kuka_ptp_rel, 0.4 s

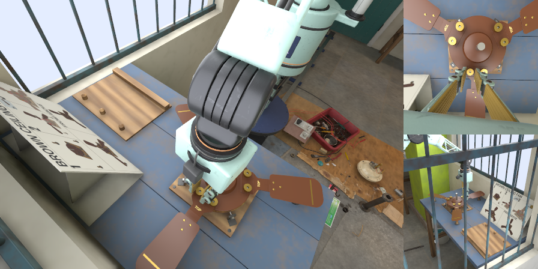R joints -8 64 63 0 54 14, 1027 133 94, 0 0 -100, 12 99 0, 27. Torso joints 158. Camera 1219 202 610, -53 -27 -81, -59 80 12

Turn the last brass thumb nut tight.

PTP_REL {A1 0.99, A2 0.67, A3 -1.59, A4 0.06, A5 0.95, A6 -1.03}
GRIP(25.7)
